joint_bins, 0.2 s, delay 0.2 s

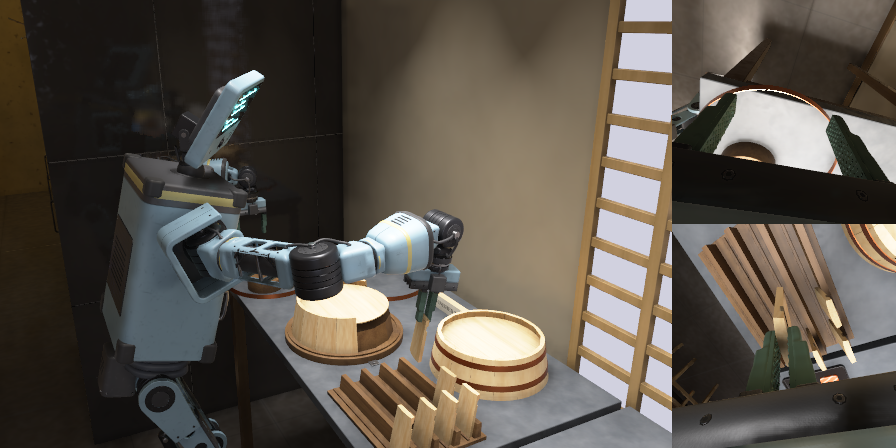R joints 127 72 -107 82 100 -104 -66, 427 -534 240, -16 4 -99, 96 -24 -17, 10. L joints 104 87 -95 108 -91 84 -68, 371 500 131, 0 -2 -100, 100 2 0, 88. Torso joints 484. Base. Camera -301 -1572 884, 42 85 -32, 89 -45 -1

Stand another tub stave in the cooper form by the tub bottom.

129 114 126 142 139 147 216 0 128 128 128 128 128 128 128 204 128 128 128 128
